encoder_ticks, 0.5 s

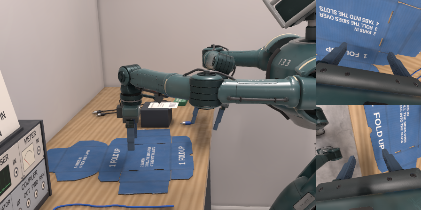R joints 84 43 -81 139 -109 90 4, 348 -94 90, 33 15 -93, 94 -1 33, 67. L joints 94 6 -93 55 -87 89 -131, 580 32 85, 4 1 -100, -1 100 1, 101. Torso joints 295. Base. Camera 426 1420 595, 5 -96 -28, -100 -4 -5
3005,2532,1129,3627,811,3067,2091,67,3116,2118,991,2674,1054,3064,561,101,295,0,0,2048

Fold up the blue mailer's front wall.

2956,2439,1033,3651,670,3125,2208,58,3049,2011,951,2495,975,2927,504,101,295,0,0,2048
